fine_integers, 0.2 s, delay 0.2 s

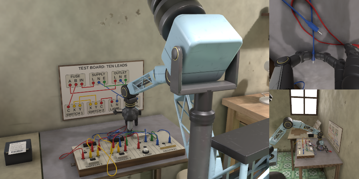R 809 -122 826, 11 -7 -99, 81 -57 13, 5, tips 0 -17 158, 30 104 172, 0 11 160, -30 101 173. Camera -469 645 1519, 82 -51 -27, -53 -85 0
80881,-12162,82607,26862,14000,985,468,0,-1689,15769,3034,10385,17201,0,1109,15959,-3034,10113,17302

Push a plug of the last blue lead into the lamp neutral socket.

80885,-12157,82844,26883,14038,938,0,0,-1036,15468,3034,10133,17302,0,110,15459,-3034,10212,17302
